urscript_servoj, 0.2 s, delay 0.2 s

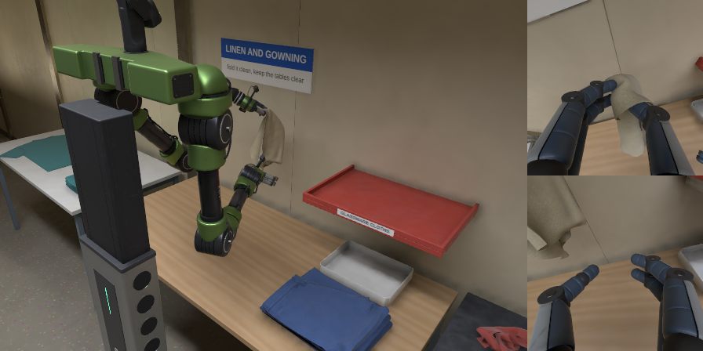R joints -23 -4 111 30 -37 86, 610 -12 359, 88 0 -47, -8 -99 -15, 44, tips 0 -31 145, 12 30 147, -12 30 147. L joints -2 34 111 40 -98 68, 730 123 605, 88 -8 -47, -25 -92 -30, 0, tips 0 7 146, 12 -6 147, -12 -4 147. Torso joints 804. Base. Camera -600 -1007 1107, 69 58 -43, 65 -76 1
servoj([-0.4027, -0.0620, 1.9343, 0.5218, -0.6480, 1.5008]) # right
rq_move(166) # right
set_thumb([0.000, -0.031, 0.145]) # right
set_index([0.012, 0.030, 0.147]) # right
set_middle([-0.012, 0.030, 0.147]) # right
servoj([-0.0310, 0.5896, 1.9378, 0.7032, -1.7159, 1.1952]) # left
rq_move(255) # left
set_thumb([0.000, 0.007, 0.146]) # left
set_index([0.012, -0.006, 0.147]) # left
set_middle([-0.012, -0.004, 0.147]) # left
set_torso([0.804])
set_base([0.000, 0.000, 0.0000])

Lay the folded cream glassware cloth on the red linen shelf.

servoj([-0.3233, -0.0330, 1.9458, 0.8064, -0.8268, 1.2225]) # right
rq_move(165) # right
rq_move(254) # left
set_thumb([0.000, -0.023, 0.127]) # left
set_index([0.012, 0.017, 0.134]) # left
set_middle([-0.012, 0.020, 0.133]) # left
